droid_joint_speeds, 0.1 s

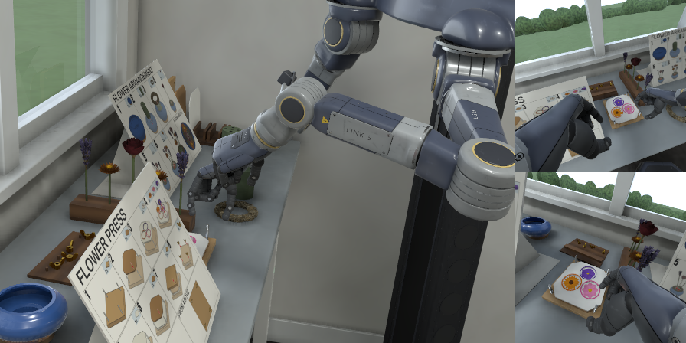R joints 77 33 -122 115 -8 -70 95, 427 -110 89, 21 36 -91, 87 -48 1, 38, tips 15 10 124, 15 83 125, 6 44 74, -10 40 66, -22 39 59. L joints 57 76 -86 107 86 -58 30, 446 90 251, -27 -37 -89, -89 44 8, 18, tips 15 -24 125, 15 -69 126, 6 -44 74, -10 -40 66, -22 -39 60. Torso joints 647. Base. Camera 879 1170 730, -37 -85 -37, -93 36 9

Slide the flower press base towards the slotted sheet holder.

[0.00, 0.01, -0.01, 0.01, 0.00, 0.00, 0.01, 0.60, 0.000, 0.000, 0.000, 0.000, 0.000, 0.000, 0.000, 0.000, 0.000, 0.000, 0.000, 0.000, 0.000, 0.000, 0.000, -0.13, -0.38, -0.11, -0.10, -0.01, 0.27, -0.86, 0.81, 0.000, 0.000, 0.000, 0.000, 0.000, 0.000, 0.000, 0.000, 0.000, 0.000, 0.000, 0.000, 0.000, 0.000, 0.000, 0.000, 0.000, 0.000, 0.00]
